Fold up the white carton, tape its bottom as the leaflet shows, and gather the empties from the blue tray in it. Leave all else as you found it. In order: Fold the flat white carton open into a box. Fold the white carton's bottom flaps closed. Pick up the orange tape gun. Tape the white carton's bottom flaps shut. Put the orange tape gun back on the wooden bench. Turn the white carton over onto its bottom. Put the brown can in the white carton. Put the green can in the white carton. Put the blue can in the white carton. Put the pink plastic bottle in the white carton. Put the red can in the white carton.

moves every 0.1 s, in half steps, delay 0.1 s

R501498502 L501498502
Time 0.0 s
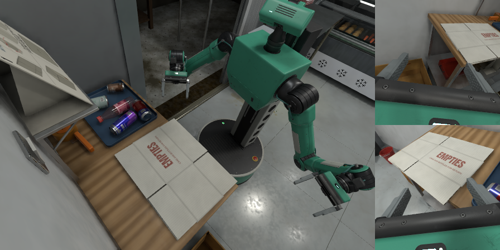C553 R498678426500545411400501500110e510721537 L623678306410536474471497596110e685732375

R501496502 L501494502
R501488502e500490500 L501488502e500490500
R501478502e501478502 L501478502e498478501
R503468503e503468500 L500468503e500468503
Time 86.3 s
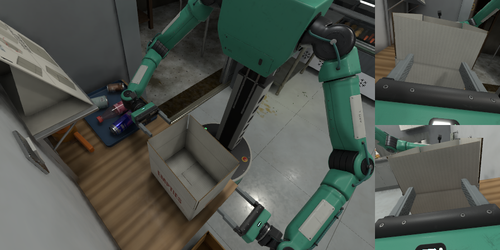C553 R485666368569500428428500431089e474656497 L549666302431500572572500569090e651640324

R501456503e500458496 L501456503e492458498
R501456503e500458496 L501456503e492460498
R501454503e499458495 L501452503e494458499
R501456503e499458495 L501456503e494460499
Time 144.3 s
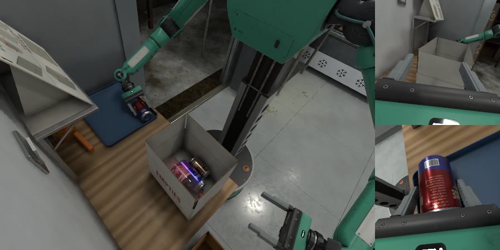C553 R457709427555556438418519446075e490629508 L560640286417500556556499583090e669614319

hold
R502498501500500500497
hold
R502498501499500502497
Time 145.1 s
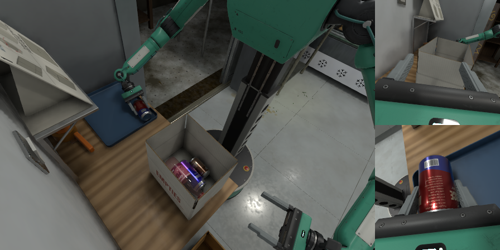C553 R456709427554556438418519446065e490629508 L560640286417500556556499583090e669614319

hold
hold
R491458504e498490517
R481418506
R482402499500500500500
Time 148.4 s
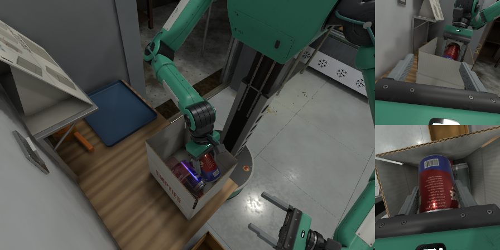C553 R529664325522594475424500435064e481618425 L560640286417500556556499583090e669614319

R495590509
R490568515498500499500
R485546519
R489522517
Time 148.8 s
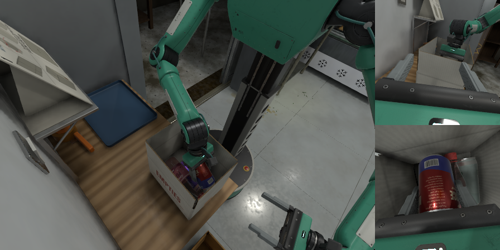C553 R528682327522594474424500435064e486624429 L560640286417500556556499583090e669614319

R496506507500500500512
hold
hold
hold
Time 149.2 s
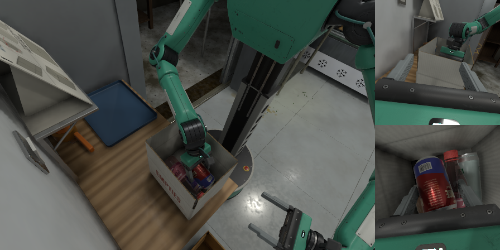C553 R527684328522594474424500435076e486624431 L560640286417500556556499583090e669614319

hold
hold
hold
hold
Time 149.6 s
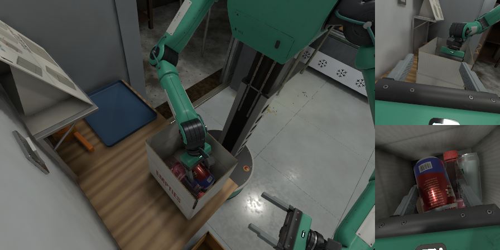C553 R527684328522594474424500435076e486624431 L560640286417500556556499583090e669614319

R500498504
hold
R500498504
hold
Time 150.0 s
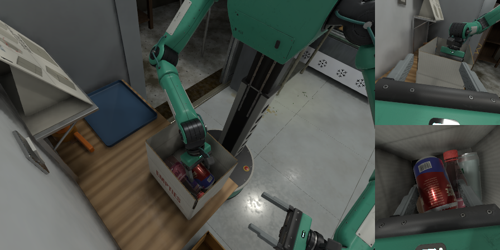C553 R527684328522594474424500435076e486624431 L560640286417500556556499583090e669614319

hold
R501442503
R501388503
R498366504
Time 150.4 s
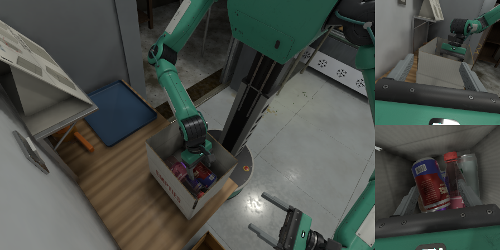C553 R527676328522594474424500435076e484624431 L560640286417500556556499583090e669614319

R497372505e474466481
R497374510e477466480
R492392523500500500504e474470490
R475430555
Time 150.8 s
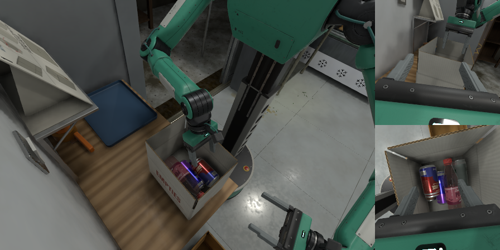C553 R526649329522594474424500435079e478616428 L560640286417500556556499583090e669614319

R459468592500498500503
R449490611
R446498616501500498503
R447502617
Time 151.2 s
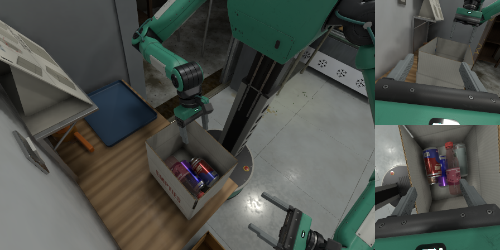C553 R516642352522594474424500435086e465614448 L560640286417500556556499583090e669614319

R448502615503500499503e468492621
R448502615
R451500610
R469500570500500500500
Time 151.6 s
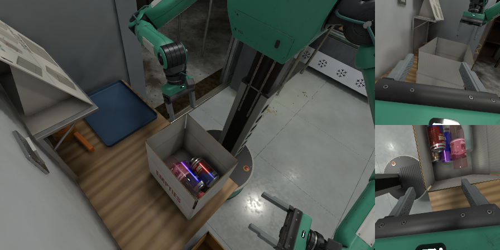C553 R506642373522594474424500435089e460611468 L560640286417500556556499583090e669614319

hold
hold
hold
hold
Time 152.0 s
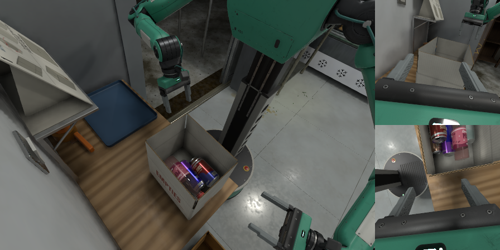C553 R503642378522594474424500435089e458609478 L560640286417500556556499583090e669614319

R502498505
hold
hold
hold
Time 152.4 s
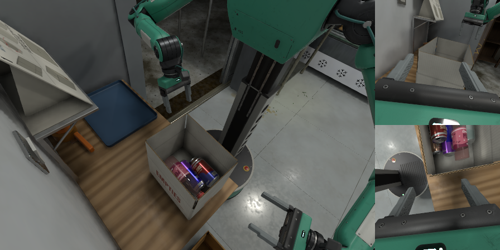C553 R503642379522594474424500435089e458609478 L560640286417500556556499583090e669614319

hold
hold
hold
hold
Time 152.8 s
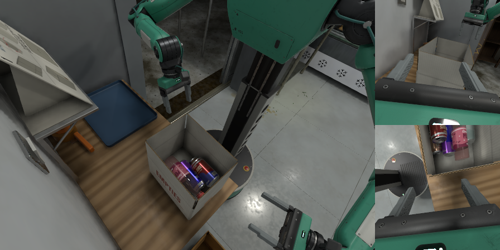C553 R503642379522594474424500435089e458609478 L560640286417500556556499583090e669614319

hold
hold
hold
hold
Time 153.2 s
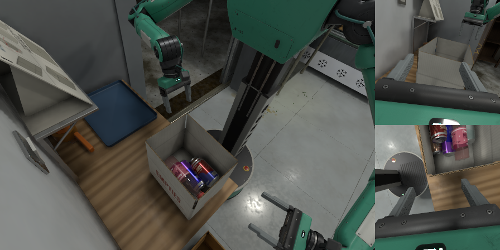C553 R503642379522594474424500435089e458609478 L560640286417500556556499583090e669614319

done
